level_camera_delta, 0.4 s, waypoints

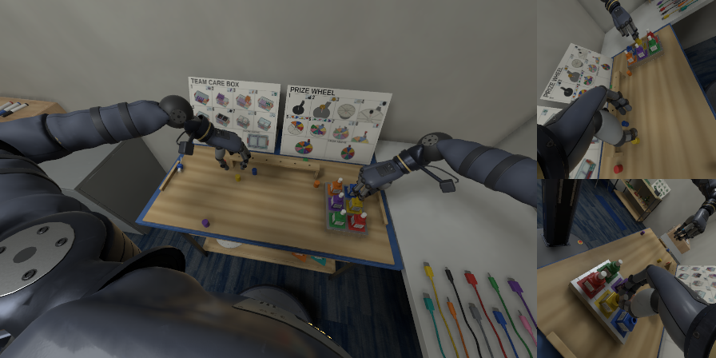R 315 504 319, -3 100 4, -99 -3 -16, 4, tips 14 38 125, 24 56 125, 6 56 125, -10 43 56, -22 42 51. L -110 432 385, 0 100 0, -98 0 -21, 34, tips 15 -22 125, 23 -71 125, 6 -71 126, -10 -40 66, -22 -39 60. Base. Head 23 53. Camera 624, 0 79 61, 100 0 0

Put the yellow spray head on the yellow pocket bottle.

R499501498501590501496t502514495i498494498m499491496r500500500l501500500 L500500501500500500499t500499500m500501500r500500499l500500500 B500500500
